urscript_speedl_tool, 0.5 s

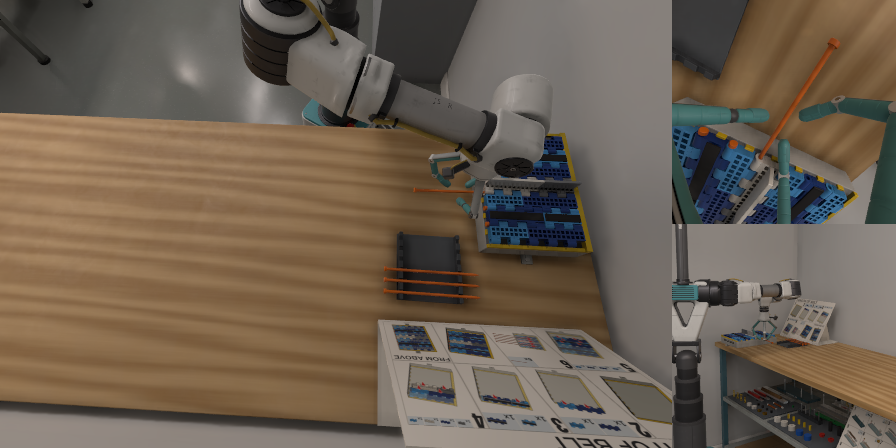R 277 661 312, 3 100 0, 5 0 100, 39, tips 0 -26 167, 23 13 167, -23 13 167. Base. Camera 682, 0 94 34, 100 0 0

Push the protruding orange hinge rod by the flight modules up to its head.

speedl(in_tool([0.058, -0.010, -0.034, 0.09, -0.28, 0.07]), a=5)
rq_move(197)
set_thumb([0.000, 0.000, 0.000])
set_index([0.000, 0.000, 0.000])
set_middle([0.000, 0.000, 0.000])
set_base([0.000, 0.000, 0.000])
